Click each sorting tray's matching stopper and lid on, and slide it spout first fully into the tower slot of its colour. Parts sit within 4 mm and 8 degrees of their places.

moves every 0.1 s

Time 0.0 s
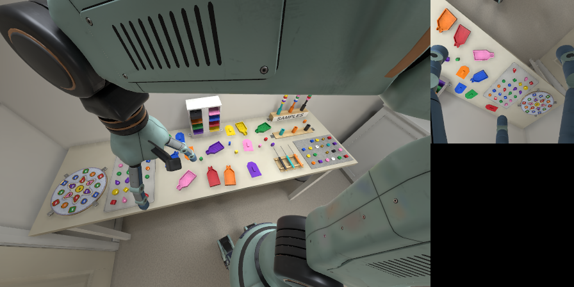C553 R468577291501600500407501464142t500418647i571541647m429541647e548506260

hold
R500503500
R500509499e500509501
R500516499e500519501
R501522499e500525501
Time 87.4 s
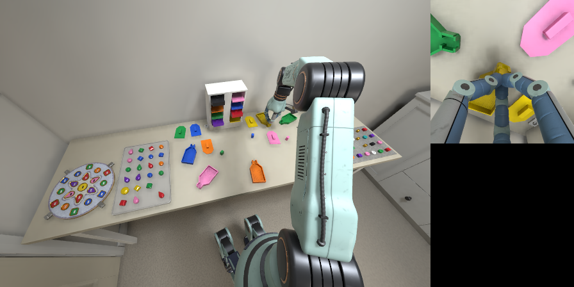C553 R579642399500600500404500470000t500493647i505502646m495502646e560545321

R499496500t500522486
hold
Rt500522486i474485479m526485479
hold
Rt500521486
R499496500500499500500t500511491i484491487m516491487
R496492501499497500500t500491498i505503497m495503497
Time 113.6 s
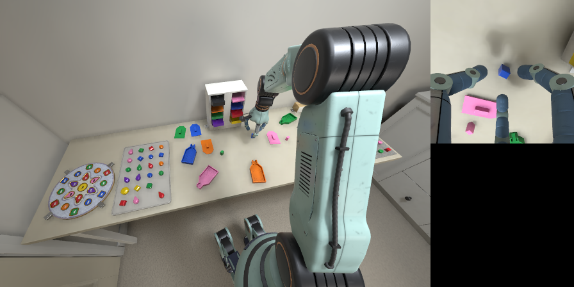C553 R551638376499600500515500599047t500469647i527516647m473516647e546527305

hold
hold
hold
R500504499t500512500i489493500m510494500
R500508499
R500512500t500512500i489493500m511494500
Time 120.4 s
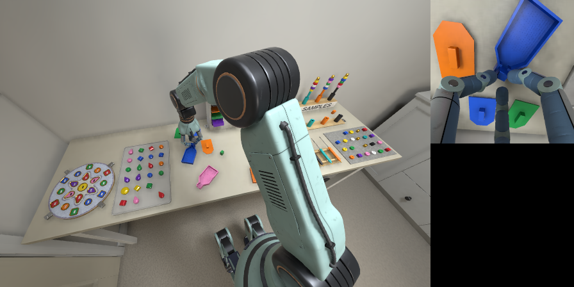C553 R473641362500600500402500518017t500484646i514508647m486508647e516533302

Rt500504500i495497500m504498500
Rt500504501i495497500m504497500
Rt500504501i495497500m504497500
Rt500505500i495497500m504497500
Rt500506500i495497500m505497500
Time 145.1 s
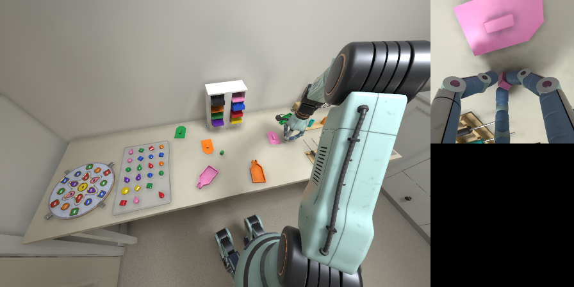C553 R597646371500600500569500572013t500486645i513507646m486507646e566532309

Rt500508497i489494494m511494495
hold
hold
R500493500
R499485500i490496495
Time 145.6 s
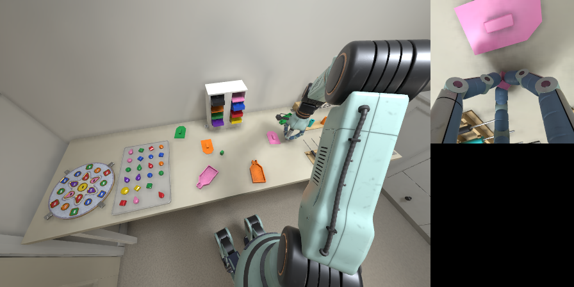C553 R597644371500600500569500572009t500489645i512505645m488506645e565532309

R497473498500498500500
R492463496500496500500
R482465489500492500500
R471473483500486500500
R458484476500480500500
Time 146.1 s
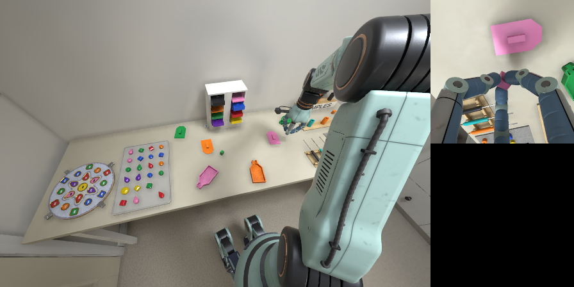C553 R587628366500600501556499583009t500489645i512505645m488506645e559522299

R450494472500477500500
R446499469500475501500i490497495
R446500469500475501500
R445500468500474501500
R445500469500474501500
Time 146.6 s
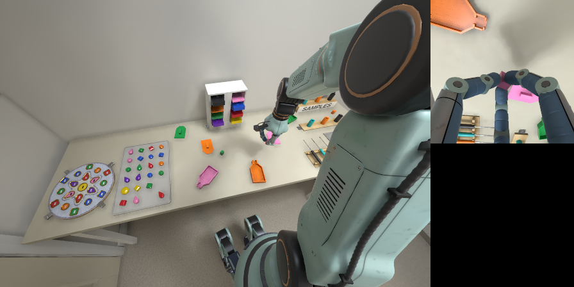C553 R558627349500600501512499599009t500489645i512505645m488506645e547513282

R445500469499474501500m510497495
R445500469499475501500
R445500468500475501500
R446500469500475501500
R445500469500474501500
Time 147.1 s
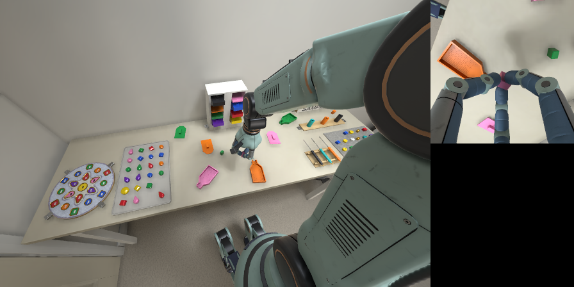C553 R528627333499600501465498594009t500489645i512505645m488506645e543508269

R444500469500474501500
R445500469500475501500
R446501469500475501500
R446504470500477501500
R449510472500480501500
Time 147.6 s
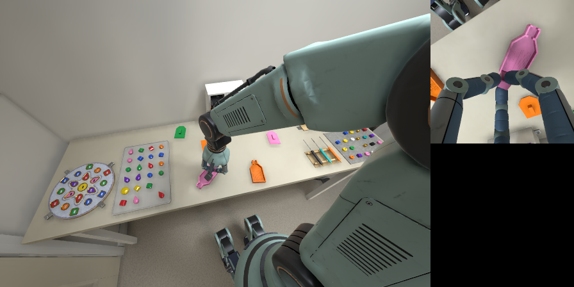C553 R499629316499600502427498569009t500489645i512505645m488506645e542508265

R457517476500486501500
R465522481499492501500i489497495
R477520488499496501500
R486515493
R494507497
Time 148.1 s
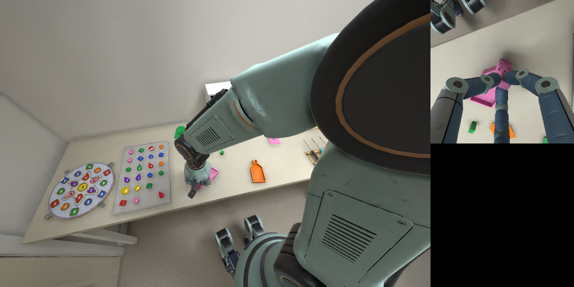C553 R485638309498600502420498560009t500489645i512506645m488506645e533511272

hold
R500500500
hold
R500501500
R500504500501500499500
R501508500501500498500
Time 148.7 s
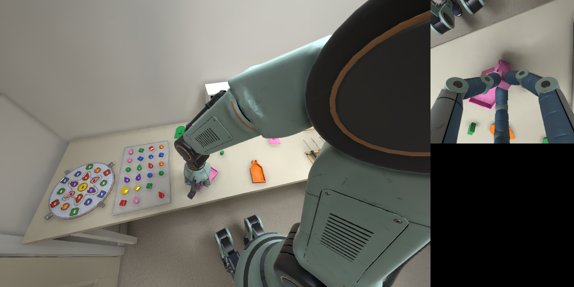C553 R485639309498600502420497560009t500489645i512506645m488506645e532511273

R501511500501500498500i489498495
R500512500
R500511500
R500508500
R500504500m511497495
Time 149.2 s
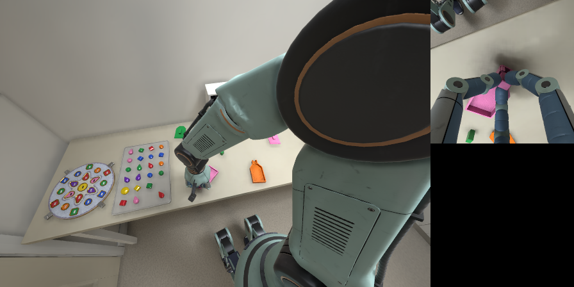C553 R485644309500600503420498560009t500490645i512506645m488506645e528513276

hold
hold
hold
Rt500502499i495498498m505498498
Rt500499500i499500500m501500500
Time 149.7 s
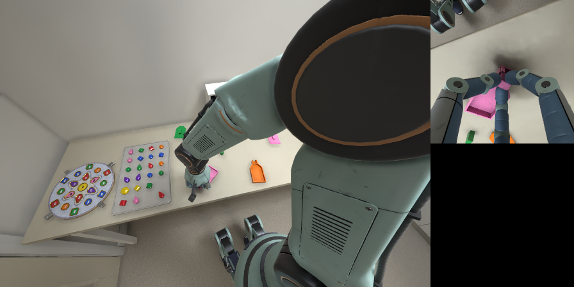C553 R485644309500600503420498560010t500489645i512506646m487506646e528513276

Rt500498500i502501500m498501500
Rt500496500i503502500m497502500
R500496500t500496500i503502500m497502500
R500491501i502502500
R499490502498500500500t500496501i502502500
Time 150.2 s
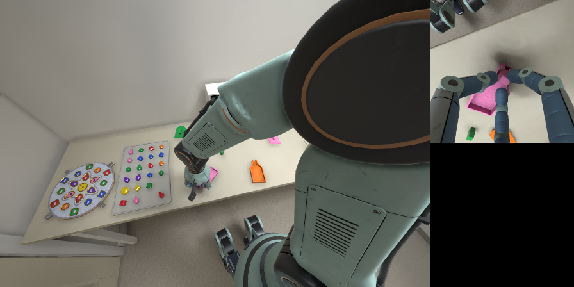C553 R485642309500600503420498560018t500485645i515508646m484508646e529513275

R498492503497500500500t500496501i502502500m499501500
R498495502t500496501
Rt500497501m499501501
R500500500i501501501
hold
Rt500504500i497498500m505498500
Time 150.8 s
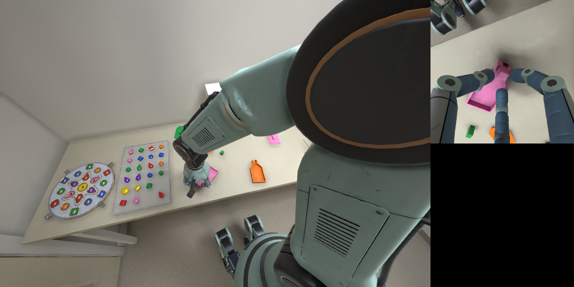C553 R485640310500600500420500560025t500480646i518510647m482510647e530512274

R499500501i496497500
Rt500504500i495497500
Rt500504500i496498500m505497500
Rt500504500i495498500m504497500
Rt500504500i495497500m505497500
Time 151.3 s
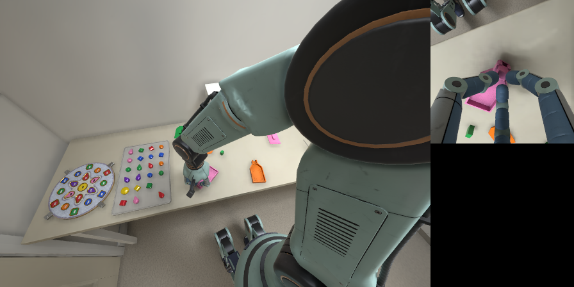C553 R485640310500600500420500560010t500487646i511507647m489506647e530512275

Rt500504501i495497500m505497500
Rt500504501i495497500m505497500
R500501500t500505500i495497500m505497500
R500504500t500506499i495497499
R500507500t500505498i494497497m506497497
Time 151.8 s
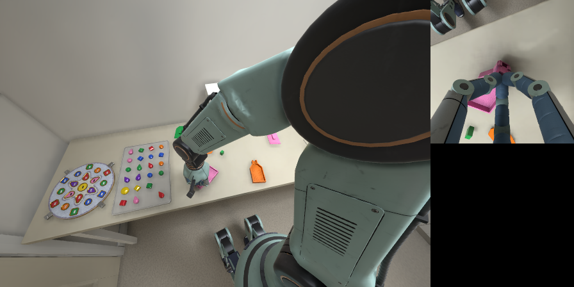C553 R484641310500600500420500560000t500492647i507504648m493504648e529513275

R500509500t500506497i493496495m508496495
R500512499i494497497m508496496
R501515499t500507496i491495495m510494494
R501517499
R501518499
R501517499
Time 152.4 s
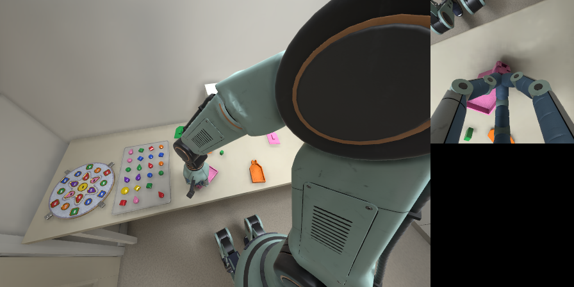C553 R484642310499600501420499560000t500492646i506503646m493504647e528513276

R500512499499500499500
R500506499
R501501499
R501497499
R500496499t500507497
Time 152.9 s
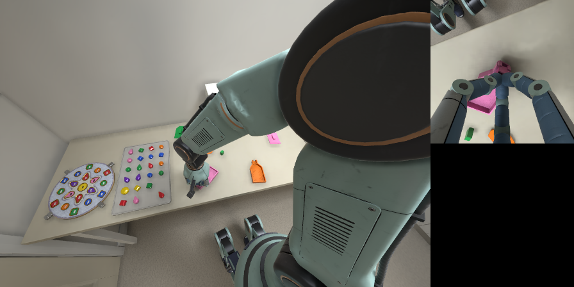C553 R485642310500600500420500560000t500492646i506503647m494503647e529513275

Rt500508497i490495495m510494495
Rt500509496i489495494m511494493
Ri488494493m513493492
R501499501t500509495
R503494502t500501497i496498496m505497495
R507489505500501500500t500487500i510506499m490506499
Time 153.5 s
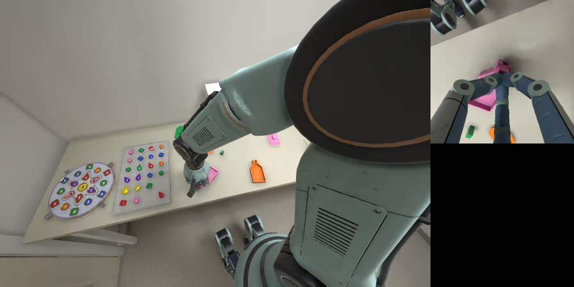C553 R485640310500600500420500560000t500492647i506503647m494503647e530512274

R516483511500503500500t500478500i520512500m480512500
R526479518500506500500t500479501i520512501m480512501
R539483526500510500500
R547491532500513500500
R551497535500515499500
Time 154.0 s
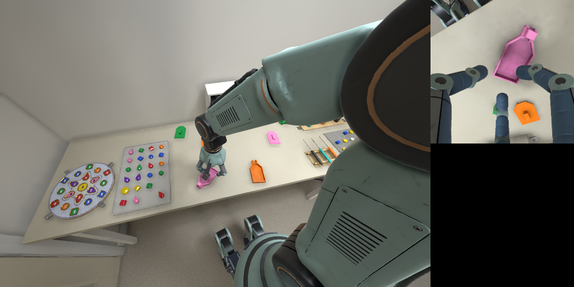C553 R501632321499600500429500571045t500469647i526515647m474515647e538509270

R552499536500516499500
R553500535500516499500
R552501534501515499500
R551501535501516499500
R552501535500516499500
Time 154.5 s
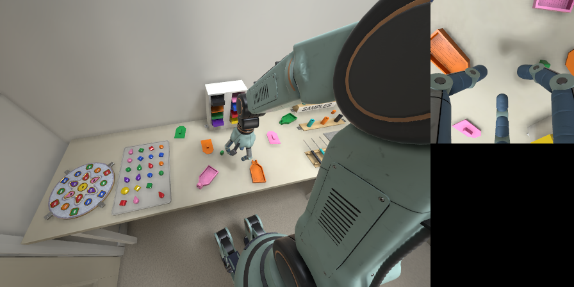C553 R530631340499600500453500588046t500469647i527515647m473515647e541511276

R552501535500516499500
R553501535500516499500
R552501535501516499500
R551502535501516499500
R551505535500515499500
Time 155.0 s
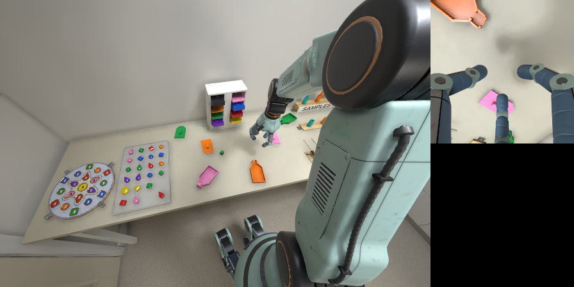C553 R558631358499600500481500598046t500469647i527515647m473516647e548516290

R549509533500513499500
R541514528501509499500
R533518522501506499500
R523517515
R513512509
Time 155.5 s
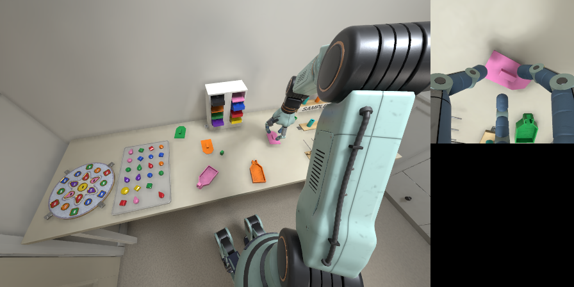C553 R578638371499600500496500600046t500469647i527515647m473516647e556526304

R505506504
hold
hold
R500500500
R500501500t500506500i495498500m505497500
R500504500
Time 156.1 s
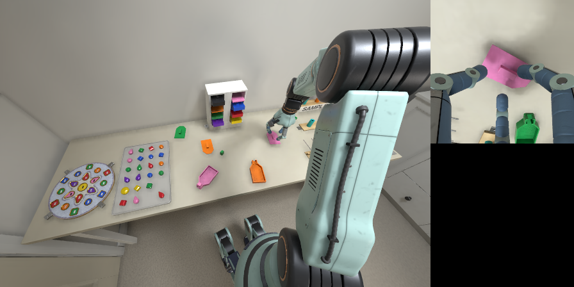C553 R580640373500600500496500600045t500470647i526515647m474515647e557527305

R500507500t500506500i495498500m505497500
R500511500t500506500i496497500m505497500
R500513500t500506500i496497500m505497500
R500512500t500506500i496497500m505497500
R500509499t500506500i495497500m505497500
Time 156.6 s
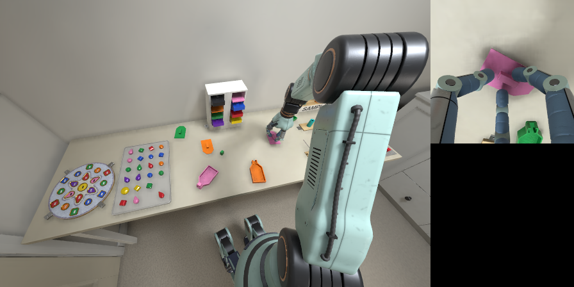C553 R580645372500600500496500600027t500480647i520511647m482511647e558529308

R500505500t500506500i495497500m505497500
R500502500t500506500i495497500m505497500
R500501500t500506500i495497500m506497500
Rt500506500i495497500m506497500
R500501500t500506499i495497499m506497499
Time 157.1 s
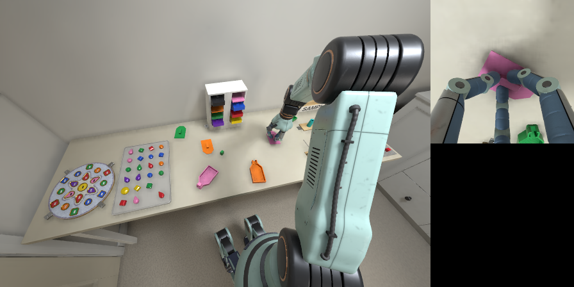C553 R580647372500600500496500600012t500488647i514508647m488507648e558530308

Rt500503498i496498498m505497497
R500502500t500506496i492495495m509495494
Rt500508495i488493493m512492492
Ri488494493m512493493
hold
R500499500
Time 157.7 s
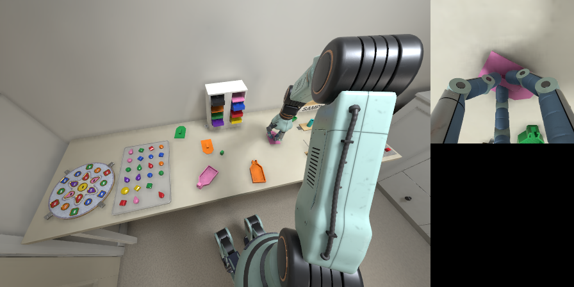C553 R580647372500600500496500600008t500490646i512507646m489506647e558530308

R500494500i489495494
R500487500
R498474499500498500500
R495464497500495500500
R488463493500489500500
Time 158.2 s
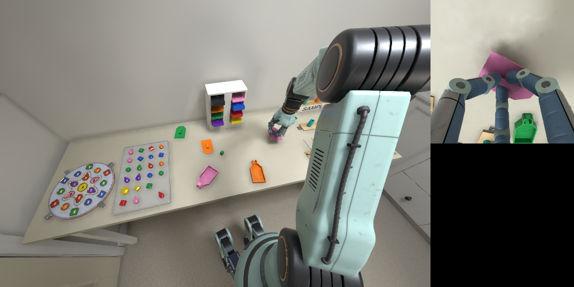C553 R579637372500600500492500600008t500490646i512507646m489506647e556526303

R481470489500483500500
R471482484499474499500
R464492479499467499500
R460498476500464500500
R460500476500464501500
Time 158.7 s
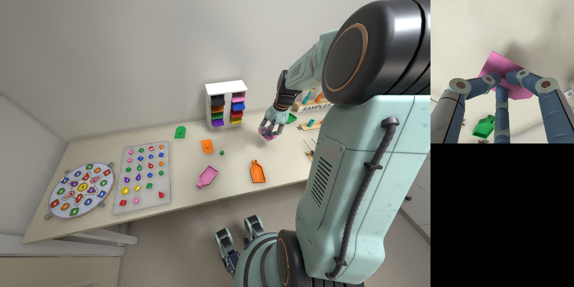C553 R563628362501600500445500584008t500490646i512507646m489506647e549517291

R460500476499463500500
R459500476499462500500
R460499476500463501500
R460499476500463501500
R460500476500464500500
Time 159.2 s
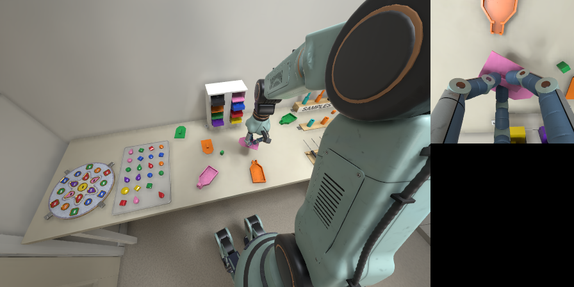C553 R541628350500600500404500528008t500490646i512507646m489506647e543512281

R459500476500463500500
R459500476499463501500
R460500477499464501500
R459500476500463501500
R459500476500463500500
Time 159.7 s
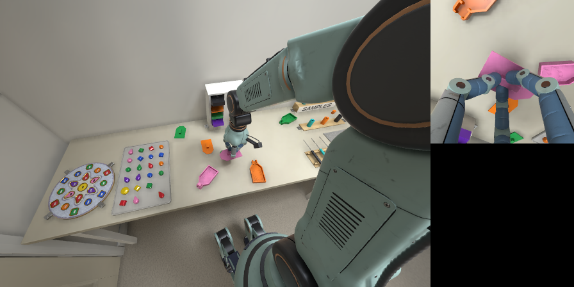C553 R519628337500600501408501460008t500490646i512507646m489506647e540510273

R459503475499465500500
R459508476499469501500m512495493
R463514478500477501500
R470518481500487501500
R479517487499494501500
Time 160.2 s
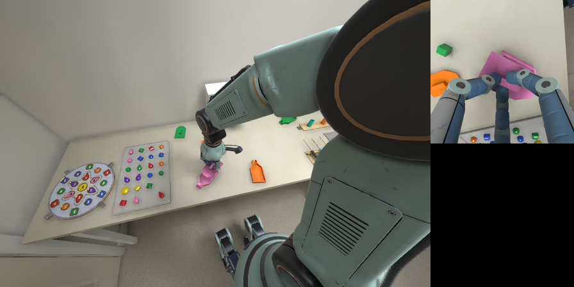C553 R498634325501600500439501421008t500490646i513507646m489506647e535511274

R488511494
R495506497
hold
hold
hold
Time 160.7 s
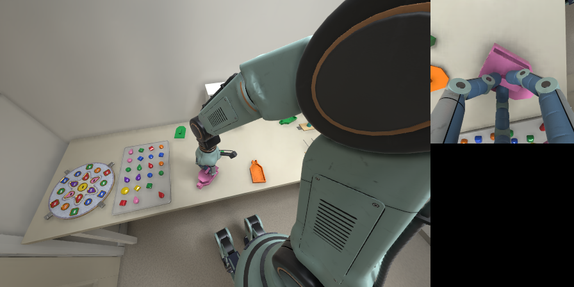C553 R495637323500600500440500420008t500490646i513507646m489506647e533512276

R500505500499500499500
R499510500498500499500
R499513501498500499500
R500513501
R500513500
